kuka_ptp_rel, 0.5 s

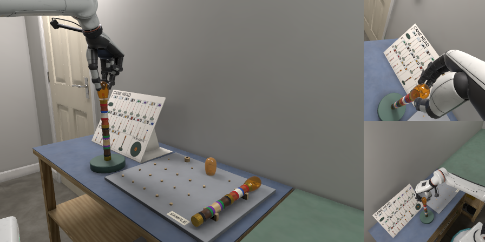R joints -25 -4 85 -10 76 -40, 513 284 332, -2 0 -100, 74 68 -2, 33, tips 21 38 176, 33 93 178, 9 93 178, -14 58 84, -30 58 76. Torso joints 328. Base. Camera 220 -689 429, 54 80 -24, 83 -56 0

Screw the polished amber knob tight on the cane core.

PTP_REL {A1 -11.73, A2 -0.08, A3 0.07, A4 -32.31, A5 5.92, A6 49.06}
GRIP(18.5)
SET_ring({ring_x -0.3, ring_y 1.4, ring_z -2.8})
SET_little({little_x -0.6, little_y 0.9, little_z -2.4})
